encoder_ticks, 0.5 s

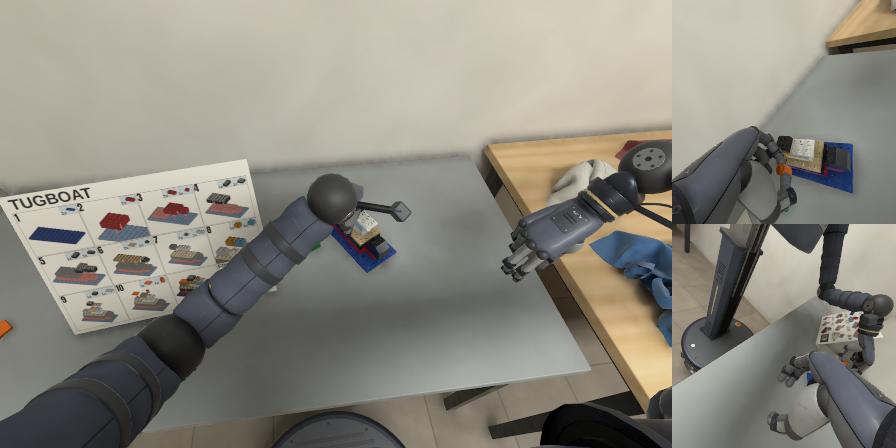R joints 42 88 -58 105 123 -75 -95, 354 -388 172, 0 0 -100, -20 98 0, 43, tips 15 18 125, 24 75 125, 6 76 126, -10 40 66, -21 39 59. L joints 38 -1 -53 93 7 -85 37, 527 -95 132, 3 0 -100, -94 34 -3, 4, tips 18 -33 106, 19 -59 108, 6 -45 63, -10 -43 56, -22 -41 51. Torso joints 722. Base. Camera 124 -11 666, 60 -8 -79, -13 -99 0
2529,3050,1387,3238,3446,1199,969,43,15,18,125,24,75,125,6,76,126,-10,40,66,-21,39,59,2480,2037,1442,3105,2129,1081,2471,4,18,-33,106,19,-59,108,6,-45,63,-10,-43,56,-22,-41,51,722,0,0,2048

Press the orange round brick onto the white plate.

2530,3050,1387,3239,3447,1198,969,43,15,18,125,24,75,125,6,76,126,-10,39,66,-21,39,59,2582,2008,1329,2955,2167,1153,2610,0,19,-38,104,20,-53,105,6,-45,63,-10,-44,55,-21,-41,52,722,0,0,2048
